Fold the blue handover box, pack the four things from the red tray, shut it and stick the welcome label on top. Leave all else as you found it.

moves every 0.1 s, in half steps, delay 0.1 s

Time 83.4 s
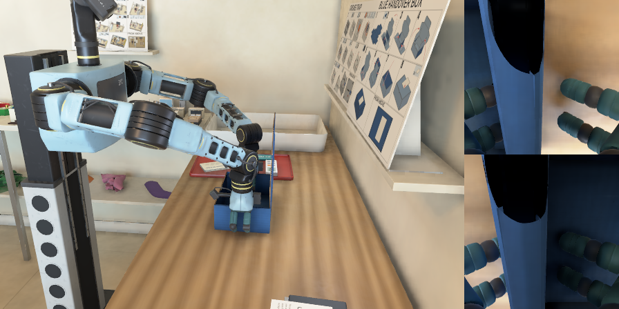C521 R510651487501600501512499599028t519478609i519522609m481522609r481477609e458559443 L516651546500600499512501599029t519523609i519477609m481477609r481523609e473573606

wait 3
R498486501 L497486499
R498450501 L497448499
R500410500e494450487 L499410498
R497384499e490438483 L498384501
R488374488e480434472 L493376512
R478374466e469438457 L487378533
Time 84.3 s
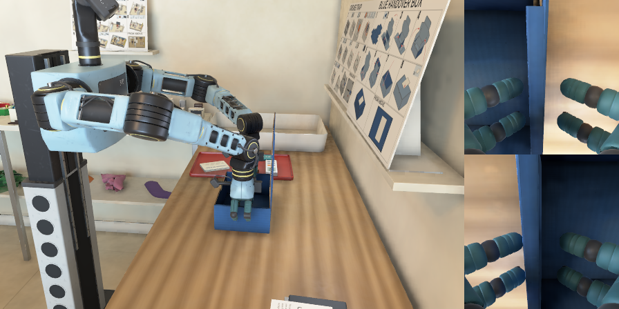C521 R510639487501600500512499599028t519478609i519522609m481522609r481477609e457552440 L517639546501600499512500599029t519523609i519477609m481477609r481523609e473568608

R466390441e453448438 L483398552501484502500
R455420419e441462426 L480430571501456502500
R450452413e440480429 L474462585501434502500
R453474418e445490440 L465484594501428502500
R463486440 L443496604501442502500
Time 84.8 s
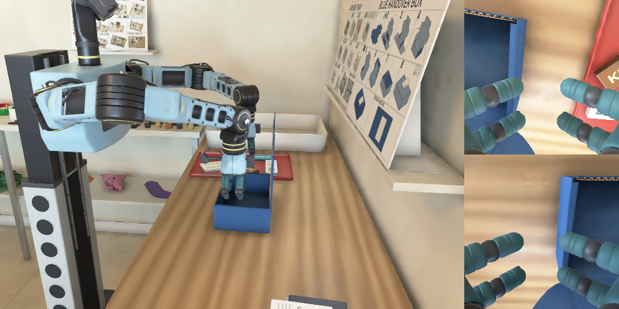C521 R503618475502600501512499599028t519478609i519522609m481522609r481477609e446541427 L513620557501600500492500600029t519523609i519477609m481477609r481523609e469560620

R478492466 L418504616501466502500
L396508626
R496498497 L385510632
L382510633
L381512631
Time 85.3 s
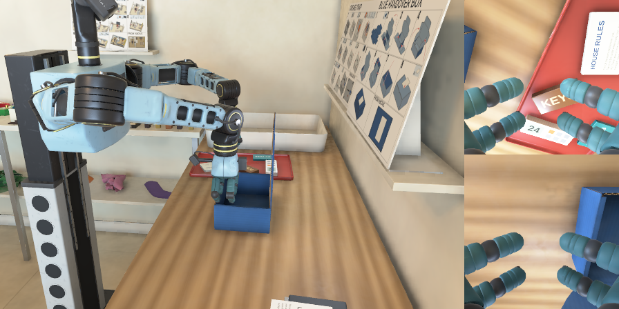C521 R499617467501600500512499599028t519478609i519522609m481522609r481477609e440541421 L497620582502600500467501594029t519523609i519477609m481477609r481523609e449559643

L402508606
L438506565
hold
hold
hold
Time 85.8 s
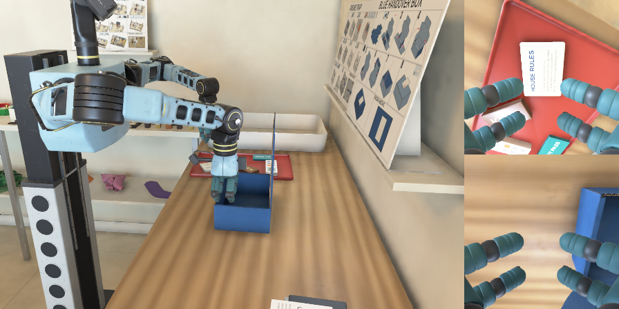C521 R498616467501600500512500599028t519478609i519522609m481522609r481477609e441541421 L479622601501600500467501594029t519523609i519477609m481477609r481523609e425557654

hold
L496498500
hold
R495498498 L496498500
R495496498 L494498501
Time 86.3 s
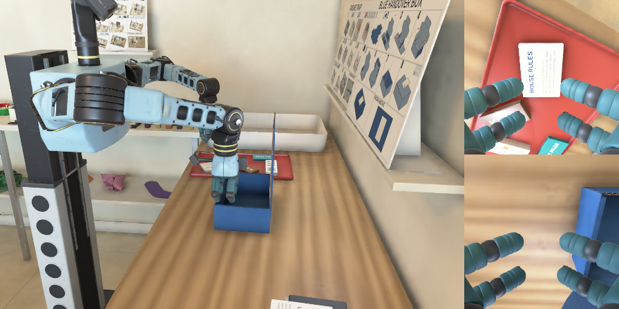C521 R499617467501600500512500599028t519478609i519522609m481522609r481477609e441541421 L479622602500600500467500594029t519523609i519477609m481477609r481523609e425557654

hold
hold
hold
hold
R497500499t500499500i500501501r500500501
Rt500494508i500506509m500506508r500494509
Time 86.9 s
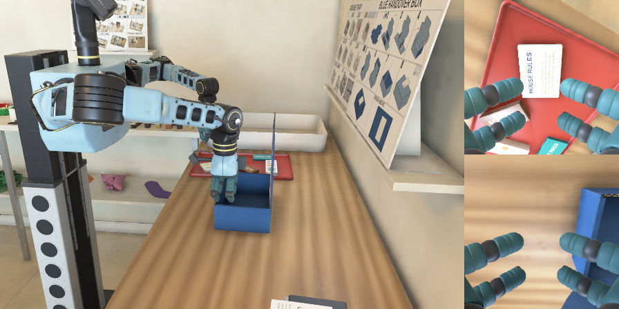C521 R498616467501600500512500599028t519478609i519522609m481522609r481477609e440541420 L479622602500600500467500594029t519523609i519477609m481477609r481523609e424557654

Rt500481518i500520519m500520519r500480519
Rt500467521i500535521m500535521r500465521
Rt500463514i500537515m500537515r500464515
Ri500525507m500525507r500476507
Rt500488500i500515501m500515501r500486501
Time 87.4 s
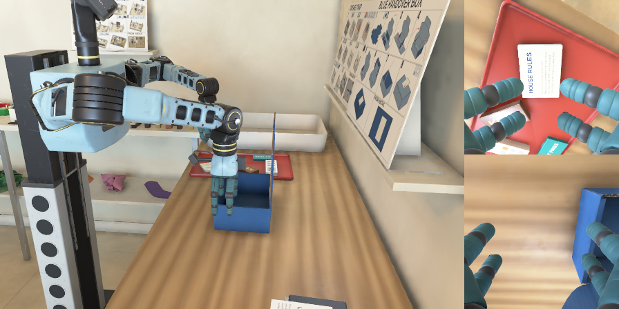C521 R498616467501600500512500599089t519447631i519552630m481551630r481448630e440541420 L479622602500600500467500594029t519523609i519477609m481477609r481523609e424557654

Rt500496500
Rt500499500
Ri500501500 Lt500500501i500500501r500500501
Lt500506508i500494508m500494508r500506508
Lt500519518i500480518m500480518r500520519
Lt500533521i500465521m500465521r500535521
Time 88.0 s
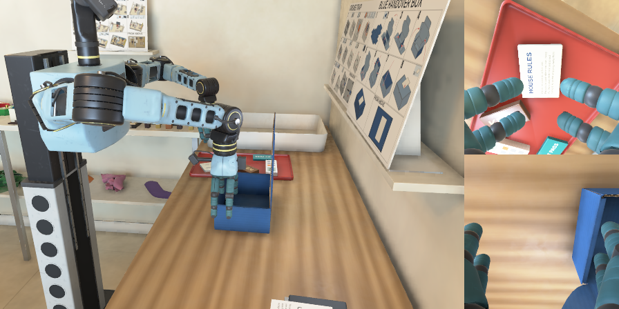C521 R498616467501600500512500599112t518434631i519566631m481566631r481434631e440541420 L479622602500600500467500594031t519524611i519477611m481476610r481523610e424557654

Lt500536514i500463515m500463515r500537515
Li500475507m500476507r500525507
Li500486501m500486501r500515501
Lt500504500r500506500
hold
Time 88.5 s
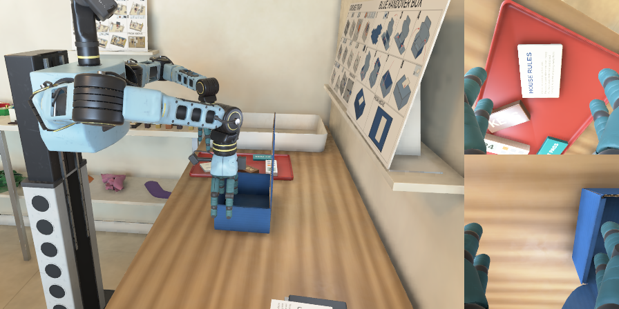C521 R498616467501600500512500599112t518434631i519566631m481566631r481434631e440541420 L479622602500600500467500594111t519564631i519437632m481437631r481563631e424557654

Rt500507500i500492500m500493500r500507500 L500502500t500493500i500507500m500507500r500493500
Rt500512500i500488500m500488500r500512500 L504520503t500488500i500511500m500512500r500488500
L508538503500498500500t500489500i500511500
Rt500510499i500490499m500490499r500511499 L512550503t500499500i500501500m500501500r500499500
Rt500510499i500490499m500490499r500511499 L515554504t500496501i500507501m500507501r500493501
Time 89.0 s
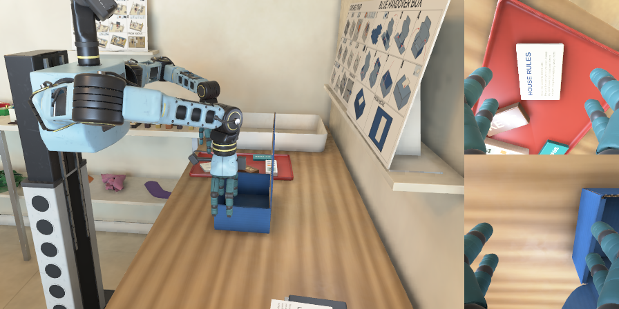C521 R498616467501600500512500599094t518445632i519556632m481556632r481445631e440541420 L480626602500600500466500594094t519555631i519445632m481445631r481555632e425558654

Rt500511500i500489500m500489500r500511500 L515556504t500497500i500503500m500503500r500497500
Rt500512500i500488500m500488500r500512500 L513556505i500506501m500507501r500493501
Rt500513500i500488500m500488500r500513500 L511560504t500493500i500511501m500511501r500489501
Rt500505500i500489500m500489500 L508560503t500501499i500497499m500498499r500502499
Rt500505500i500495500m500495500r500505500 L504556500t500497500i500504500m500504500r500496500
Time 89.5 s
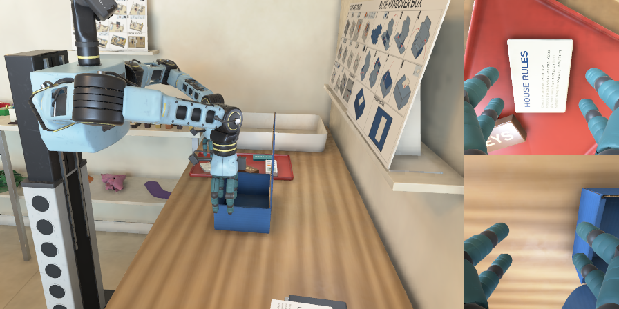C521 R498616467501600500512500599061t519462631i519540631m481540631r481461631e440541420 L483639603500600500466500594082t519550632i519452633m481452633r481548633e429560653

Ri500496500m500495500r500503500 L500546500t500503499i500495498m500495498r500505498
Rt500505500i500496500m500496500r500505500 Li500498499m500497499r500503499
Rt500501500i500499500m500499500r500501500 L498510501t500502500
Rt500504499i500493499m500494499r500507499
Rt500499500i500499500m500499500r500499500 Li500498500
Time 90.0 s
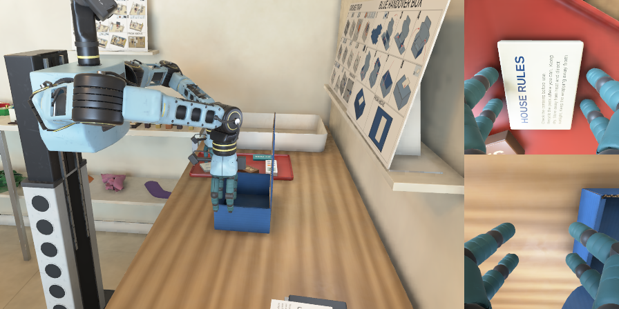C521 R498616467501600500512500599052t519466631i519534631m481534631r481467631e440541420 L484646603500600500466500594086t519552631i519450631m481449631r481551631e432562652

Rm500501500 Li500497500
Ri500502500m500502500 L497504499500498500500i500497499
hold
Li500497499r500501500
R500498500 Li500499500r500501500
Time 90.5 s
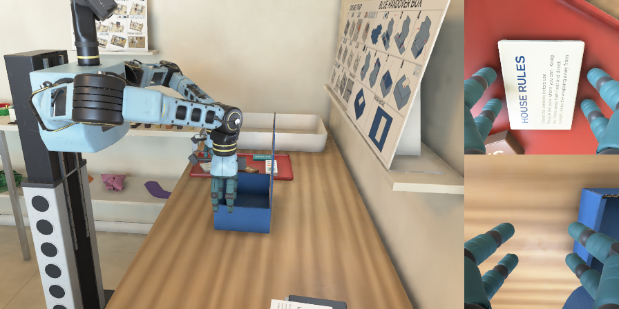C521 R498616467501600500512500599051t519466631i519534631m481534631r481466631e440541420 L484646603500600500466500594089t518553631i519447631m481449631r481552631e432562652

Li500501500m500499500
hold
R498500501
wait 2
Lt500498500i500503501m500501500r500499500
Lt500495500i500506500m500505500r500495500
hold
Lt500494500i500506500m500505500r500495500
Lt500494500i500506500m500506500r500494500
Lt500494500i500507500m500506500r500494500
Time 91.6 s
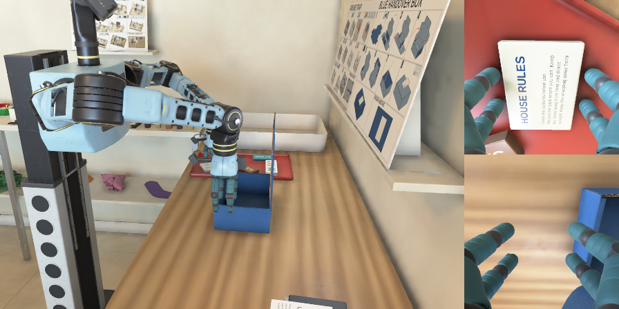C521 R498616467501600500512500599052t519466631i519534631m481534631r481466631e440541421 L484646603500600500465500594081t518549631i519452630m481451631r481549631e432562652

Lt500494500m500506500r500494500
Lt500494501i500507501m500506501r500494501
Lt500493501i500507501m500506501r500494501
Lm500506501r500494501
L498504501t500499500i500501500r500495500
Lt500498500i500504500m500503500r500497500
Lt500494500i500510500m500509500r500491500
Lt500490500i500515500m500514500r500486500
Li500516499m500515499r500485499
L498494501
L498480501
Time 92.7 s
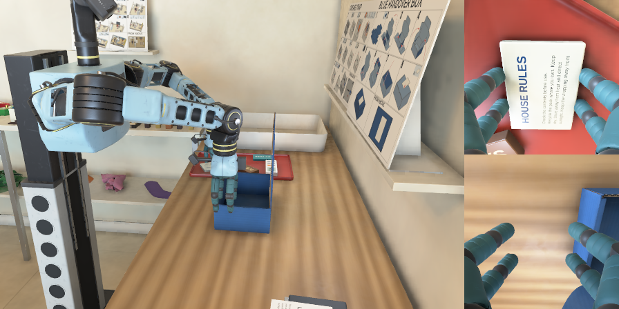C521 R498616467501600500512500599052t519466631i519534631m481534631r481466631e440541421 L484646603500600500465500594069t518543631i519458631m481457631r481543631e432562652

L504442494
L509396482
L524374462e525478493
L543378437e560480478
R499500498 L566410409e600488455
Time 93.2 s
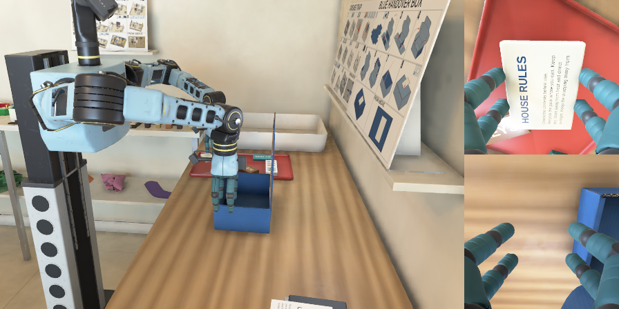C521 R498616467501600500512500599052t519466631i519534631m481534631r481466631e440541421 L486632601501600500465500594069t518543631i519458631m481458631r481543631e431560652

L581446386e625496432
L592472372e634500410
L595484364e630498392
L586488360499510498500e616502381
L573490355499522498500e598502379
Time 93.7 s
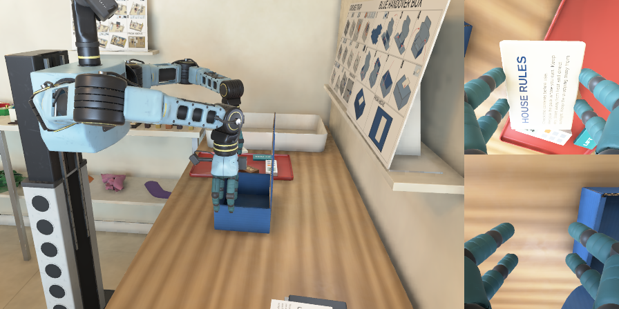C521 R498616467501600500512500599052t519466631i519534631m481534631r481466631e440541421 L503620578499600500465499594069t518543631i519458631m481458631r481543631e456558638

L550494348498542496500e583502372
L530500342498562496500
L514508338498568496500
L507522337499558498500
L502550364499538498500
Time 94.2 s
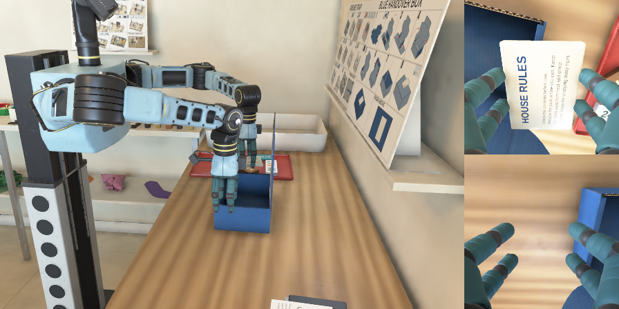C521 R498616467501600500512500599052t519466631i519534631m481534631r481466631e440541420 L514619546499600500496500600069t518543631i519458631m481458631r481543631e474559610

L500586402498520496500
L499610445e501548437
L498616477
L497598495
L496570502
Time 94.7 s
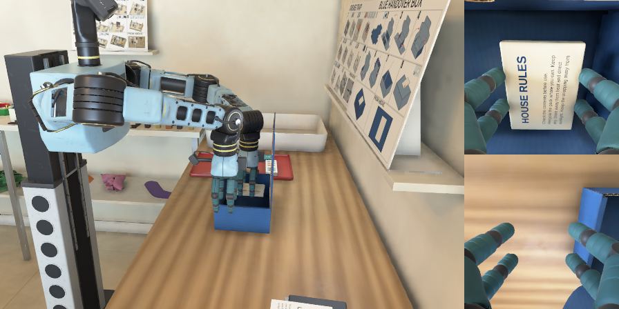C521 R498616467501600500512500599052t519466631i519534631m481534631r481466631e440541420 L515636525499600501513499599069t518543631i519458631m481458631r481543631e476567590

L497540504
hold
L497506504
hold
hold
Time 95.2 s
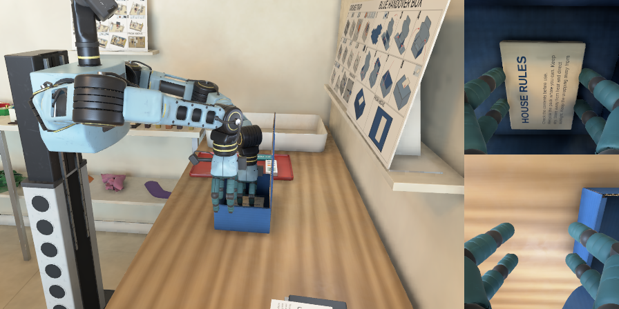C521 R498616467501600500512500599052t519466631i519534631m481534631r481466631e440541420 L515646525500600500513500599069t518543631i519458631m481458631r481543631e476572589

hold
hold
hold
L499498503
L502500504
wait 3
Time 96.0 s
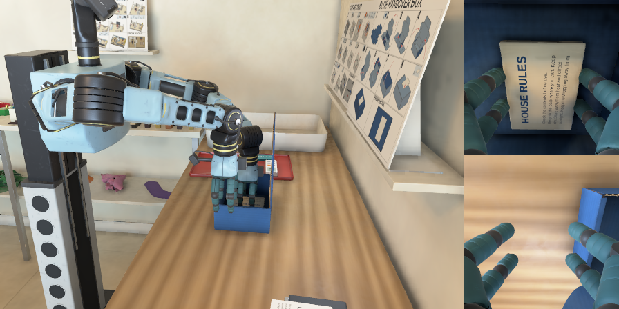C521 R498616467501600500512500599052t519466631i519534631m481534631r481466631e440541420 L515646525500600500513500599071t518544631i519457631m481457631r481544631e476572589

Lt500493500i500511500m500510500r500490500
Lt500498500i500503500m500503500r500497500
Lt500501500i500499500m500499500r500501500
Lt500504500i500497500m500497500r500504500
Lt500505500i500494500m500495500r500505500
Lt500506500i500493500m500493500r500506500
Lt500504500i500495500m500495500r500504500
Lt500502500
L496490502
L496456502
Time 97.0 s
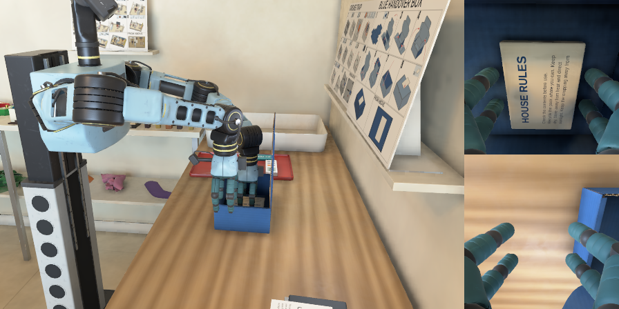C521 R498616467501600500512500599052t519466631i519534631m481534631r481466631e440541420 L515646525501600500513500599083t518550631i519450631m481450631r481549631e476572589

L497416504
L497382512
L493370532501498502500e505438539
L492390577501484502500e495446578
L490424620501466502500e480460611
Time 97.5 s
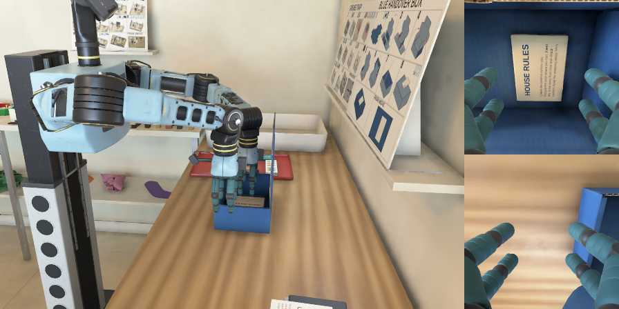C521 R498616467501600500512500599052t519466631i519534631m481534631r481466631e440541420 L515629527501600500513500599084t518550631i519450631m481450631r481550631e477565594

L491458650501440502500e467478626
L495480659499418503500
L508494653499404503500
L525498643501400502500
L551504626501400502500
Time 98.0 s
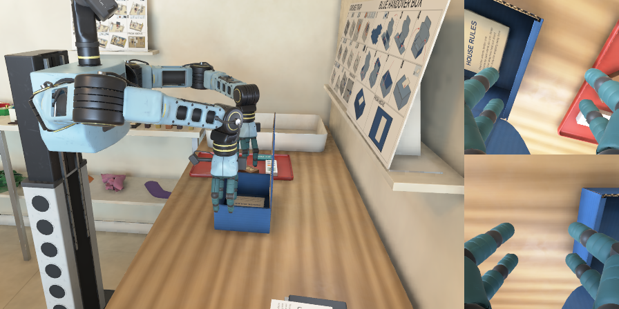C521 R498616467501600500512500599052t519466631i519534631m481534631r481466631e440541420 L514619556501600499469501595084t518550631i519450631m481450631r481550631e470559619

L571506613503400501500
L584510604503400501500e503498496
L590510601503400501500
L592508600502400499500
L583508591501408497500
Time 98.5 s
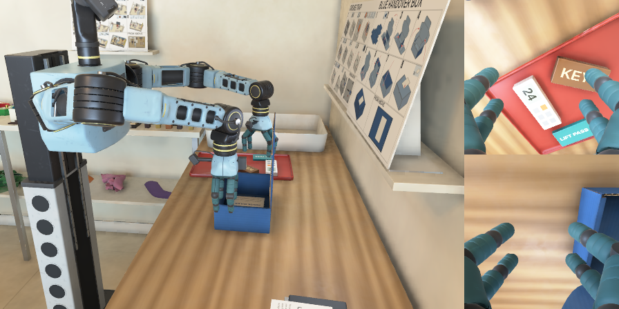C521 R498616467501600500512500599052t519466631i519534631m481534631r481466631e440541420 L529621580499600500413499549084t518550631i519450631m481450631r481550631e467560624

L554506563501436497500
L526502532
hold
hold
hold
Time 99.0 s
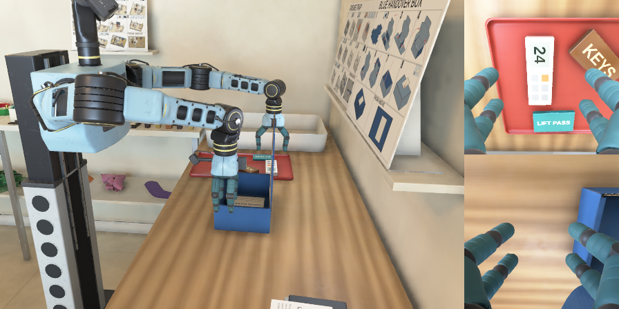C521 R498616467501600500512500599052t519466631i519534631m481534631r481466631e440541420 L541622593499600499400499508084t518550631i519450631m481450631r481550631e469561620

hold
hold
hold
L496498497
hold
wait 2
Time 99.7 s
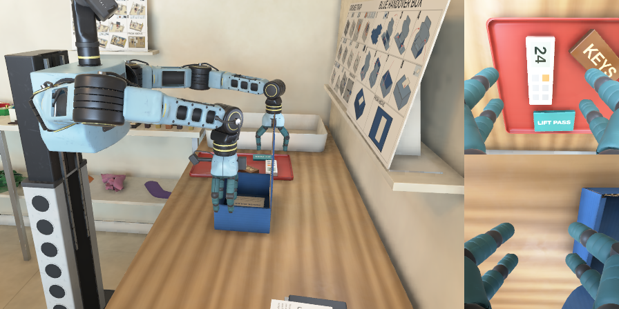C521 R498616467501600500512500599052t519466631i519534631m481534631r481466631e440541420 L541622593500600500400500508084t518550631i519450631m481450631r481550631e469561620

L498502501t500499500i500501500m500501500r500499500
L498514505t500488500i500512500m500512500r500488500
L498526510
L498536514t500489500i500511500m500511500r500489500
L498540514t500497500
L498540514t500498500
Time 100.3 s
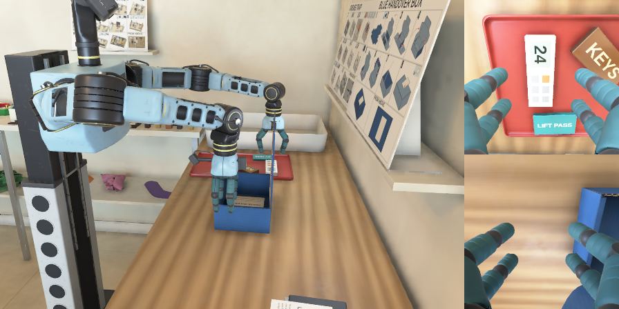C521 R498616467501600500512500599052t519466631i519534631m481534631r481466631e440541420 L541625594500600500400500508065t518540631i519459631m481459631r481541631e469562620

L498540514t500496500i500505500m500505500r500495500
L499540516t500499500i500501500m500501500r500499500
L498542514
L499550512
L497556508r500501500
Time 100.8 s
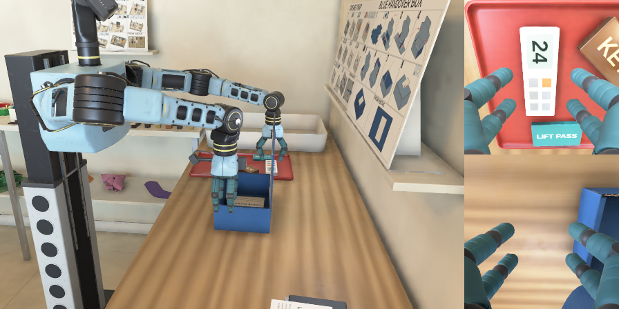C521 R498616467501600500512500599052t519466631i519534631m481534631r481466631e440541420 L541635597500600500400500508056t518536631i519464631m481464631r481536631e469566620

L497552504r500501500
L497540499
L497522499
hold
hold
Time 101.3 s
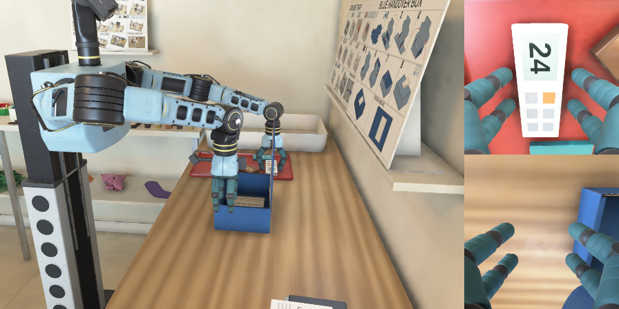C521 R498616467501600500512500599052t519466631i519534631m481534631r481466631e440541420 L541644598500600500400500508057t518537631i519464631m481464631r481537631e469571617

hold
Lt500495500i500505500m500505500r500495500
hold
Lt500495500i500505500r500495500
Lt500495500i500505500m500505500r500495500
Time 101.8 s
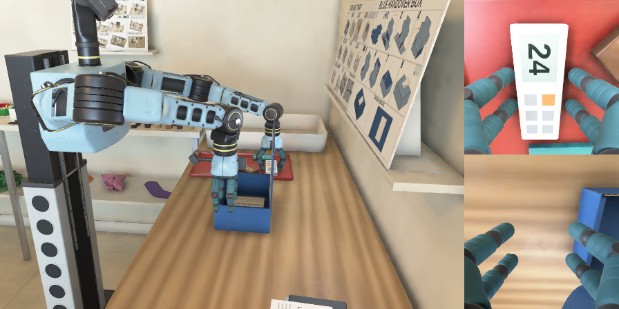C521 R498616467501600500512500599052t519466631i519534631m481534631r481466631e440541420 L541645598500600500400500508050t518533631i519467631m481467631r481533631e469571617

Lt500495500i500505500m500505500r500495500
Lt500495500i500505500m500505500r500495500
Lt500498500i500505500m500506500r500495500
Lt500498499i500504499m500504499r500497499
Lt500493498i500511497m500511497r500489497
Lt500487497i500519495m500518495r500482495
L497494499t500486496i500521494m500521494r500479494e505492496
L497476499
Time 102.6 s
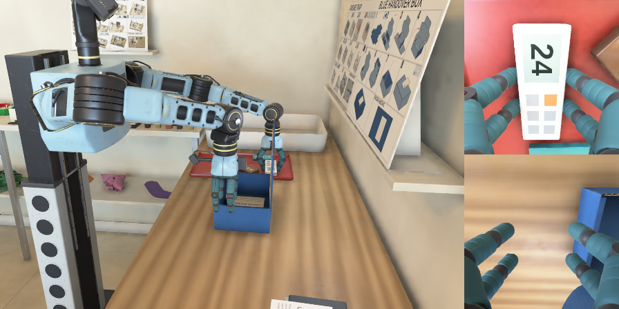C521 R498616467501600500512500599052t519466631i519534631m481534631r481466631e440541420 L541645598500600500400500508041t518528631i519471631m481472631r481528631e469571617

L494448496
L486408484
L473380471500502500500
L458382449500516500500
L444406433501536502500
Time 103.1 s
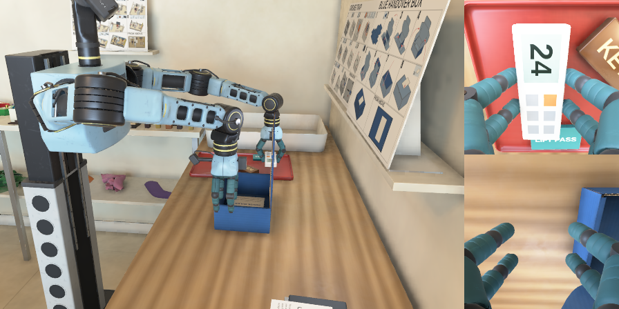C521 R498616467500600500512500599052t519466631i519534631m481534631r481466631e440541420 L539633596501600500400501509039t518527630i519472631m481472631r481528631e468565622

L434442421501560502500e492474515
L428470412501578502500e498486505
L426486409501590502500e500492500
L425490407499594503500e504498494
L425490407499594503500e509496487
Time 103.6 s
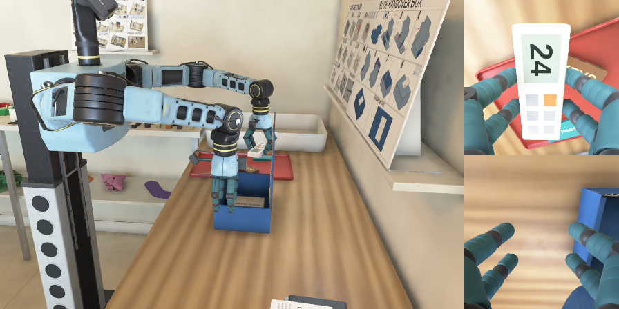C521 R498616467500600500512500599052t519466631i519534631m481534631r481466631e440541420 L526620580501600501413501549039t518527630i519472631m481472631r481528631e465559626

L428492404499594503500
L446496386499586503500
L469498364498576501500
L487500345498566501500
L493500335500562500500e549502369
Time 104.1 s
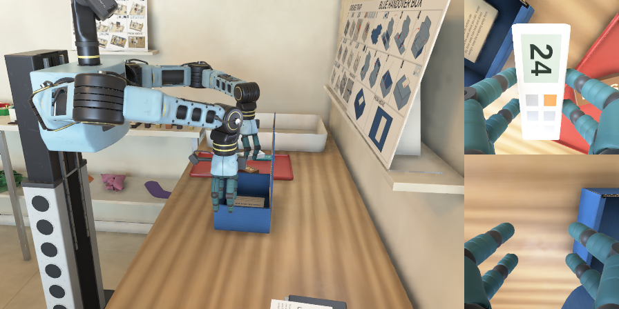C521 R498616467501600500512500599052t519466631i519534631m481534631r481466631e440540421 L514619560500600500456500590039t518527630i519472631m481472631r481528631e470559619

L495500334500562500500e538500360
L495500334499560498500e526500353
L497512338497550499500e513506344
L499530348497536499500
L499564381499520498500
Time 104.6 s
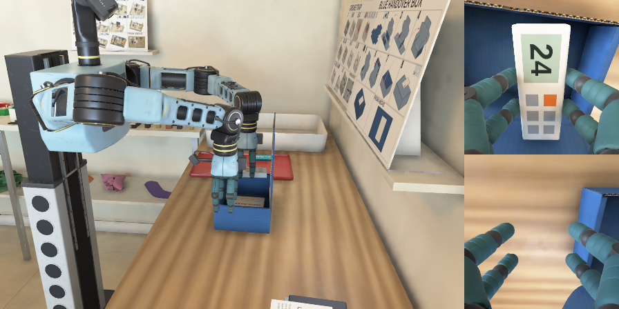C521 R498616467501600500512500599052t519466631i519534631m481534631r481466631e440541420 L513620522499600501505499600039t518527630i519472631m481472631r481528631e477560589

L498594421
L499610461
L498608487
L500586500
L499558503
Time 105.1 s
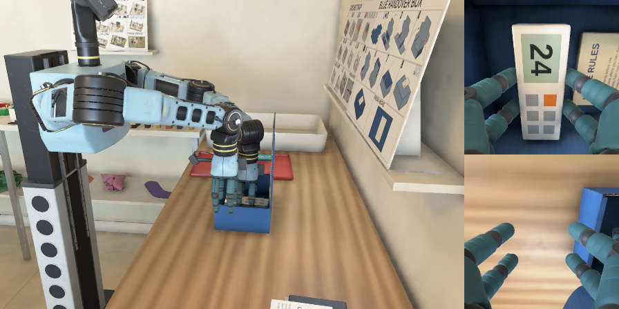C521 R498616467501600500512500599052t519466631i519534631m481534631r481466631e440541420 L513638505499600501514499599039t518527630i519472631m481472631r481528631e473569568

hold
L497510504
hold
hold
hold
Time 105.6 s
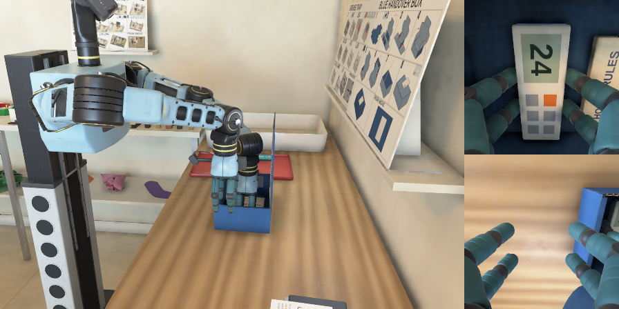C521 R498616467501600500512500599052t519466631i519534631m481534631r481466631e440541420 L514646505500600500513500599039t518527630i519472631m481472631r481528631e472573567

hold
hold
hold
L498498505
hold
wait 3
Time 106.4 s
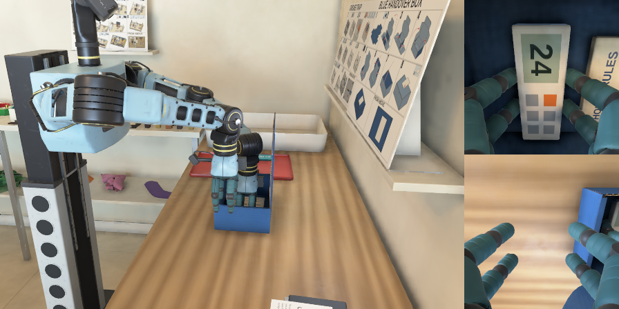C521 R498616467501600500512500599052t519466631i519534631m481534631r481466631e440541420 L514646505500600500513500599039t518527630i519472631m481472631r481528631e472573567

Lt500494499i500511498m500511498r500490498
Lt500501500i500501500m500501500r500501500
Lt500502500i500498500m500498500r500502500
Lt500504500i500496500m500496500r500504500
Lt500505500i500494500m500494500r500505500
Lt500505500r500505500
Li500497500m500497500r500503500
hold
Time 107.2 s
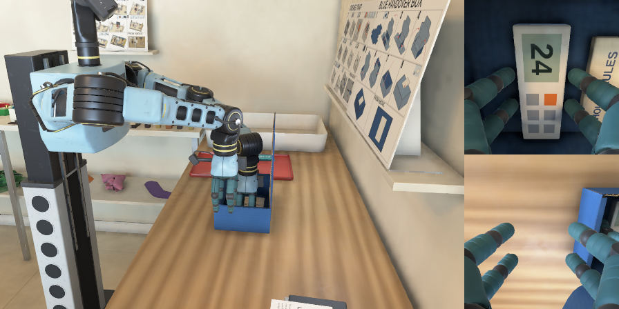C521 R498616467501600500512500599052t519466631i519534631m481534631r481466631e440541420 L514646505500600500513500599052t518534631i519466631m481466631r481534631e472573567

L499480503
L499444503
L496406506e517450521
L494380512
L492380539
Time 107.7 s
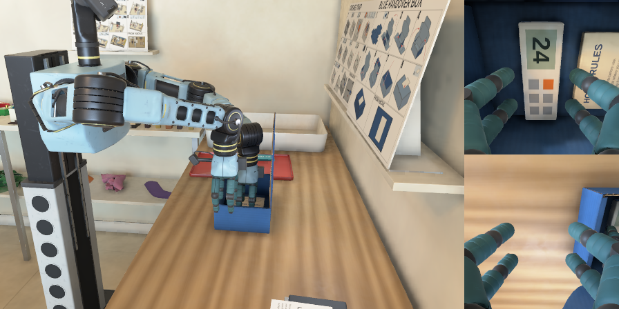C521 R498616467501600500512500599052t519466631i519534631m481534631r481466631e440541420 L514636505501600500513500599053t518535631i519465631m481466631r481534631e474569570

L490402582
L493434625499498503500
L496464655499496503500e502480645
L498484665
L499494666501494502500
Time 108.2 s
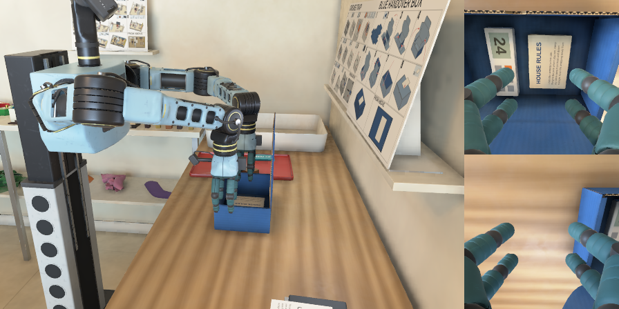C521 R498616467501600500512500599052t519466631i519534631m481534631r481466631e440541420 L513619526501600499512501599053t518535631i519465631m481466631r481534631e477560591

L499496666
L502496667503494501500
L506498667e447492609
L516502665502496504500
L526504663
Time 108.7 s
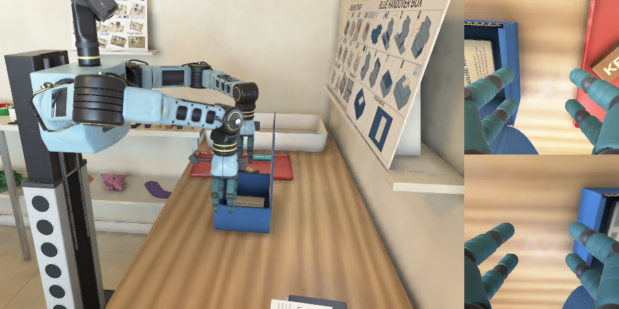C521 R498616467501600500512500599052t519466631i519534631m481534631r481466631e440541420 L514619561501600499509501600053t518535631i519465631m481466631r481534631e469559621

L534506661
L536506660
L538506659502500499500
L538508659e469498532
L538508659e475498523
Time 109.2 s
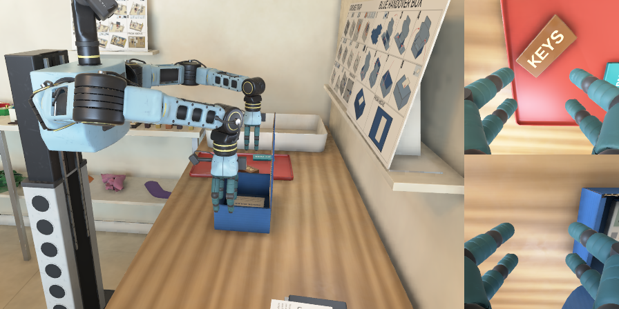C521 R498616467501600500512500599052t519466631i519534631m481534631r481466631e440540420 L522620596500600499508501600053t518535631i519465631m481466631r481534631e458559636

L538506659e484500514
L538506659e497500504
L531506631
L518502580
hold
